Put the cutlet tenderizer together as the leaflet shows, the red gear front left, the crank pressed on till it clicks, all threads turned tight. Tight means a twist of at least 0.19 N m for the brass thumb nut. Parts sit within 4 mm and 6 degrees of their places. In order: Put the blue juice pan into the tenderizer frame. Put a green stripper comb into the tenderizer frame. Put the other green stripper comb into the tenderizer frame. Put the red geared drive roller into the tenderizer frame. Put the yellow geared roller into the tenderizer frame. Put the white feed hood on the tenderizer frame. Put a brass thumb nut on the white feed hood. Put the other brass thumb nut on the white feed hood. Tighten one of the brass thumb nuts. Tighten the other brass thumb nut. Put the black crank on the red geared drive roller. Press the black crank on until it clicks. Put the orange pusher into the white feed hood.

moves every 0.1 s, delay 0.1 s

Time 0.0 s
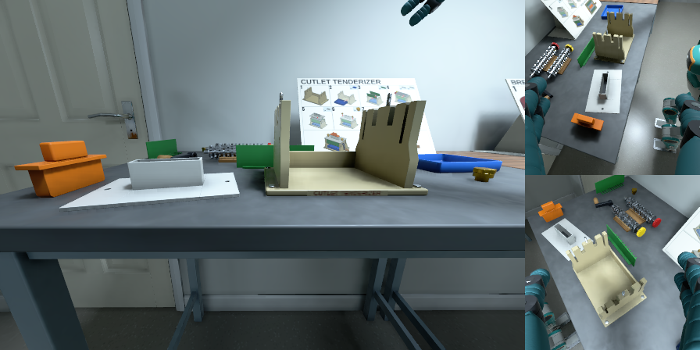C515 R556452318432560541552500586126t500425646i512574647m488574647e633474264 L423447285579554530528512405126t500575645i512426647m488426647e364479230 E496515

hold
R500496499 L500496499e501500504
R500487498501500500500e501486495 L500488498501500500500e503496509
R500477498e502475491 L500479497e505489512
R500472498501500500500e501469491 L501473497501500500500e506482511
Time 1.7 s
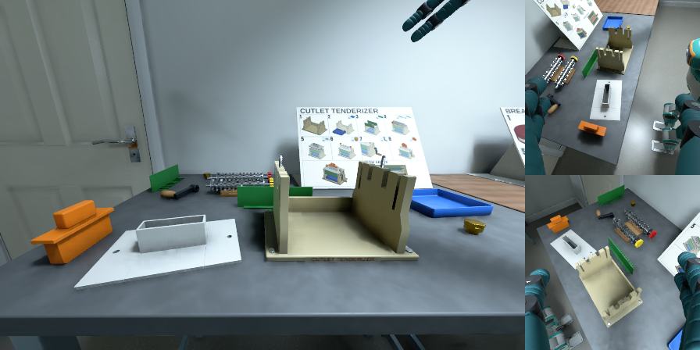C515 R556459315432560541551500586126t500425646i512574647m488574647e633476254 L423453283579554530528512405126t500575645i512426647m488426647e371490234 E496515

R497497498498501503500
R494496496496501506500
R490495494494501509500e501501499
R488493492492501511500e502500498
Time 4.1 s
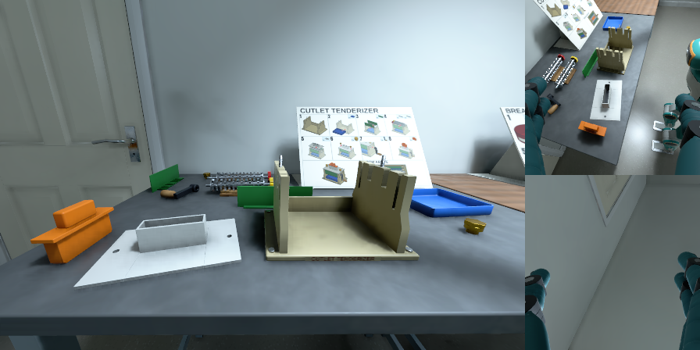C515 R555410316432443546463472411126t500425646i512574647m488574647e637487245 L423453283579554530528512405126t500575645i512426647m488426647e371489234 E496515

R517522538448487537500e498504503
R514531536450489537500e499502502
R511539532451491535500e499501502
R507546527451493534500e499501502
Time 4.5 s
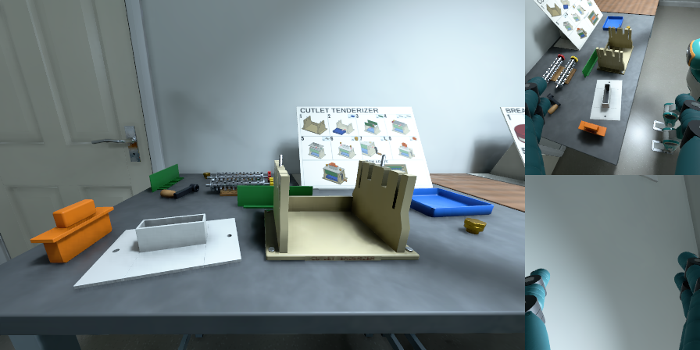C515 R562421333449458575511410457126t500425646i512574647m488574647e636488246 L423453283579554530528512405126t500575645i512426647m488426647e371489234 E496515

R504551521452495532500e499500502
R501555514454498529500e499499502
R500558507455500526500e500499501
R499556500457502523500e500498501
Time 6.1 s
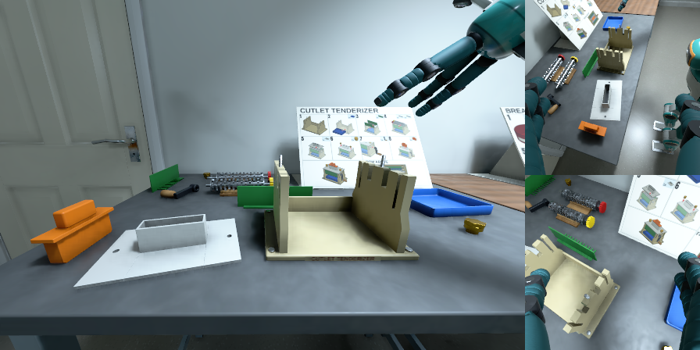C515 R564487328458564564583500555126t500425646i512574647m488574647e636487246 L423453283579554530528512405126t500575645i512426647m488426647e371489234 E496515

hold
hold
R509506502498495498500t500503500i500497500m500497500
R520513504495489496500t500512500i500488500m500488500
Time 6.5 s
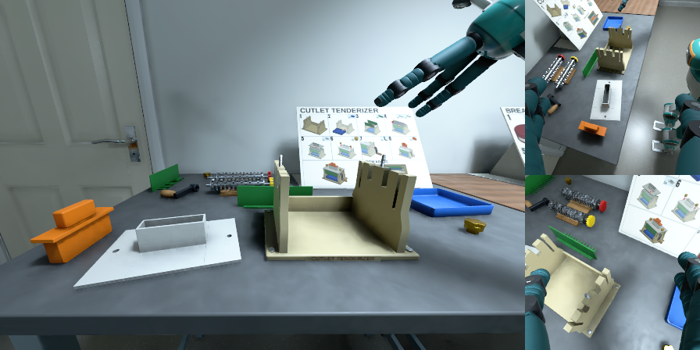C515 R564487328457565563583500556126t500425646i512574647m488574647e636487247 L423453283579554530528512405126t500575645i512426647m488426647e371489234 E496515

R531520506493482494500
R537525508492478492500t500510499i500490499m500489499
R540529509491476491500t500507500i500489500m500489500
R541529508492474489500t500506500i500489500m500489500
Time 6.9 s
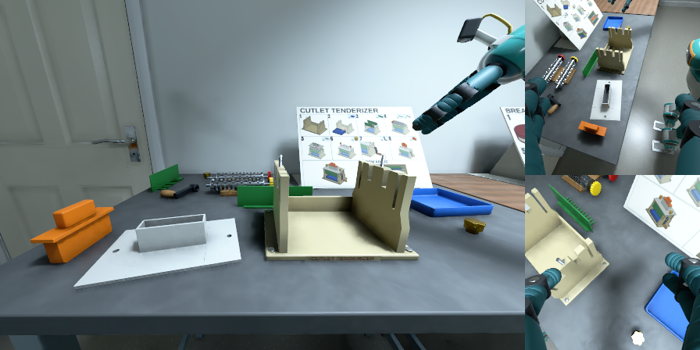C515 R578497331450575543564500576104t500439646i512560647m488559647e636488245 L423453283579554530528512405126t500575645i512426647m488426647e370489234 E496515

R541530508493474488500t500506500i500488500m500488500
R541529508495475487500t500506500i500489500m500489500
R541530508496474486500t500507500i500488500m500488500
R541530508497474486500t500508500i500488500m500488500
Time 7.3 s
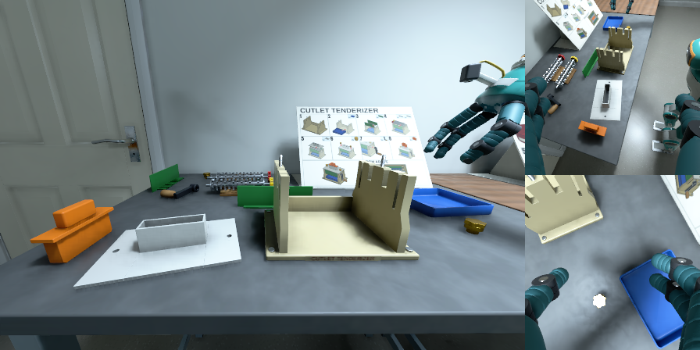C515 R596510333453587516531500595083t500446646i512546647m488545647e632487254 L423453283579554530528512405126t500575645i512426647m488426647e371489234 E496515

R540529508498475486500t500509500i500488500m500488500
R538528507500477486500t500509500i500488500m500488500
R531523506501481488500t500509500i500488500m500488500
R523516504501486491500t500509500i500488500m500488500
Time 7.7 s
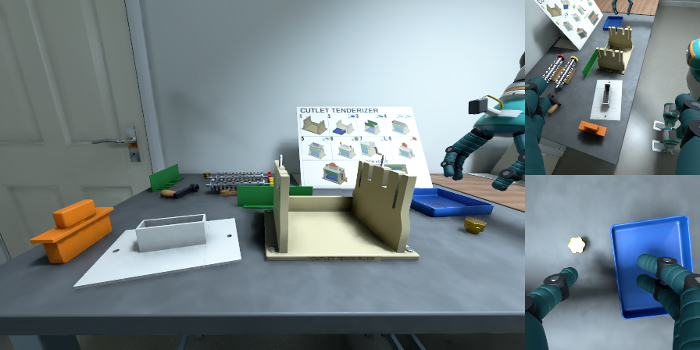C515 R613523336468595499496500600058t500457646i512531647m488531647e626485263 L423453283579554530528512405126t500575645i512426647m488426647e371489234 E496515

R512508502501493495500t500512500i500494500m500494500
R504503501t500512500i500495500m500496500
R501501501500500499500t500512500m500498500
R500500500500500499500t500504499i500495499m500495499
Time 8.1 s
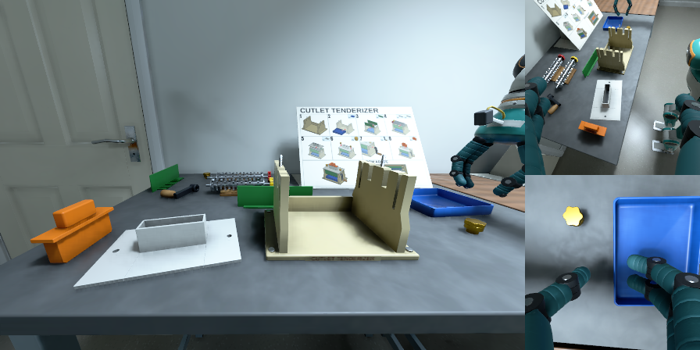C515 R617526337474596497487500599035t500470646i512522647m488522647e624484266 L423453283579554530528512405126t500575645i512426647m488426647e371489234 E496515

Rt500514495i500488496m500487496
R500500500t500504499i500498499m500498499
R499501500t500511497i500494498m500494498
R496508500500502500500t500497502i500507502m500507502
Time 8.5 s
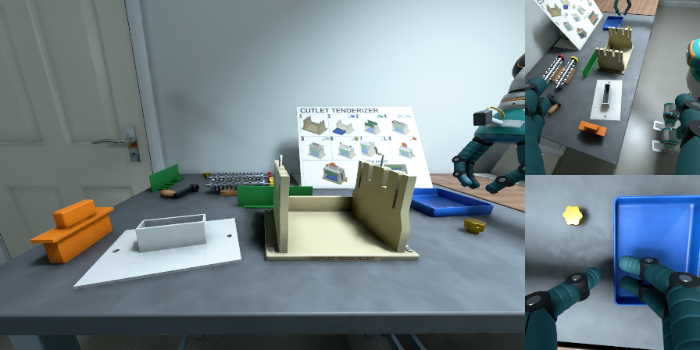C515 R617526337474597497487500599018t500480644i512515645m488515645e624484266 L423453283579554530528512405126t500575645i512426647m488426647e371489234 E496515

R494516500500503500500t500497502i500506502
R493520499500503500500
R494521499
R495518499
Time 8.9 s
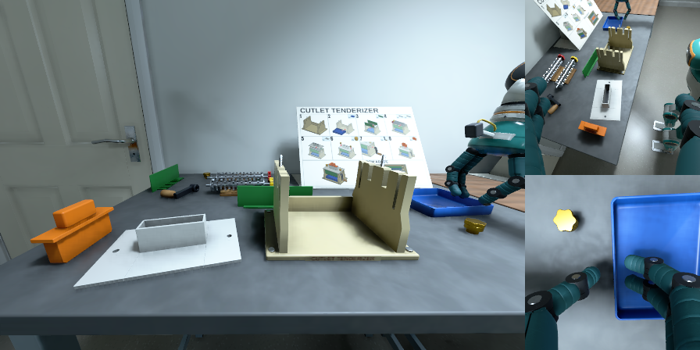C515 R615533336474597498490500600025t500478645i512521647m488521646e624487264 L423453283579554530528512405126t500575645i512426647m488426647e371489234 E496515

R496514500
R498507500
hold
R500500500
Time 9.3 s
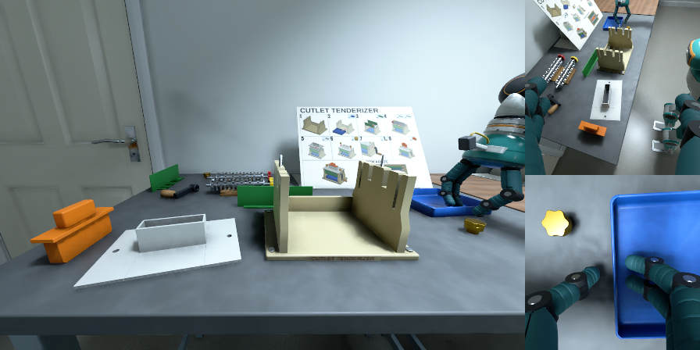C515 R613538336474597498490500600026t500478645i512521647m488521646e624491264 L423453283579554530528512405126t500575645i512426647m488426647e371489234 E496515

Rt500504500i500496500m500496500
Rt500505500i500495500m500495500
Rt500505500i500495500m500495500
Rt500505500i500495500m500495500
Rt500505500i500495500m500495500
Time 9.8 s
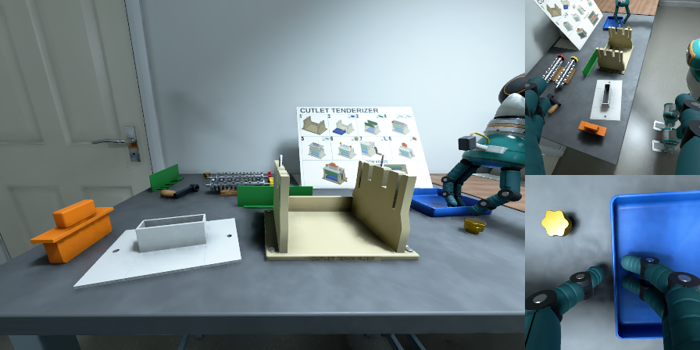C515 R613538336474597498490500600016t500483645i512516647m488516647e624491264 L423453283579554530528512405126t500575645i512426647m488426647e371489234 E496515

Rt500505500i500495500m500495500
Rt500505500i500495500m500495500
Rt500505500i500495500m500495500
Rt500505500i500494500m500495500
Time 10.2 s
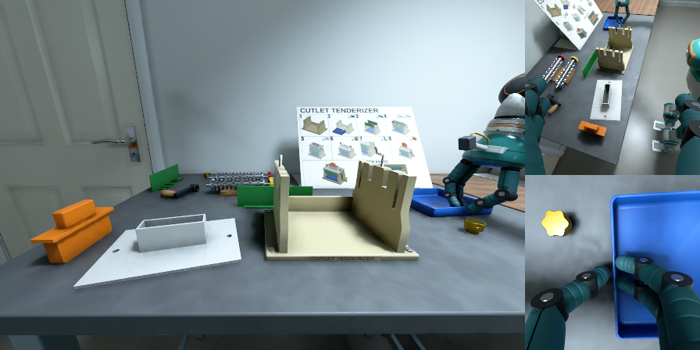C515 R613538336474597498490500600004t500489645i512511647m488511647e624491264 L423453283579554530528512405126t500575645i512426647m488426647e371489234 E496515

Rt500505500i500494500m500495500
Rt500506497i500494498m500495498
Rt500520488i500484491m500484492
Rt500532478i500474484m500475485
Rt500534474i500472482m500472483
